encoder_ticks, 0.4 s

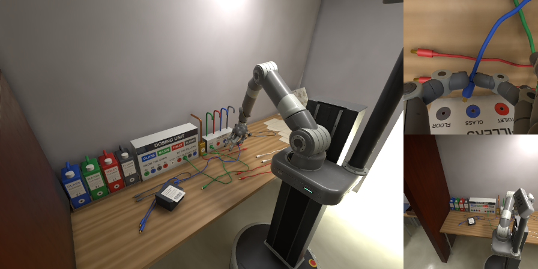R joints 101 50 -12 98 20 37 -140, -121 -556 84, 7 -10 -99, 100 -6 7, 5, tips 0 -14 158, 30 95 176, 0 14 160, -30 95 176. Torso joints 862. Base. Camera 800 276 841, -50 -72 -48, -82 58 -1
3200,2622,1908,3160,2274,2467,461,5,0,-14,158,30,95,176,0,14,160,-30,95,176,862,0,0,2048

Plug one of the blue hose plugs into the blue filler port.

3196,2731,1923,3004,2232,2519,443,0,0,2,147,30,96,176,0,-14,141,-30,95,176,863,0,0,2048
